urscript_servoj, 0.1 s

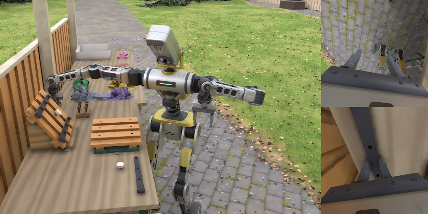R joints 81 98 -101 39 106 -79 90, 154 -775 14, 0 0 -100, -49 87 0, 27. L joints 86 74 -66 134 103 -105 62, 300 269 147, 0 0 -100, 2 -100 0, 72. Torso joints 371. Base. Camera 1737 577 818, -87 -33 -37, -35 94 1
servoj([1.4222, 1.7073, -1.7631, 0.6881, 1.8535, -1.3741, 1.5777]) # right
rq_move(192) # right
servoj([1.4942, 1.2947, -1.1468, 2.3361, 1.8028, -1.8329, 1.0879]) # left
rq_move(88) # left
set_torso([0.371])
set_base([0.000, 0.000, 0.0000])

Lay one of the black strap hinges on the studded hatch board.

servoj([1.4221, 1.8067, -1.6243, 0.8858, 1.7279, -1.4403, 1.6024]) # right
rq_move(255) # right
servoj([1.4935, 1.2969, -1.1469, 2.3365, 1.8023, -1.8316, 1.0858]) # left
set_base([0.000, 0.000, -0.0001])
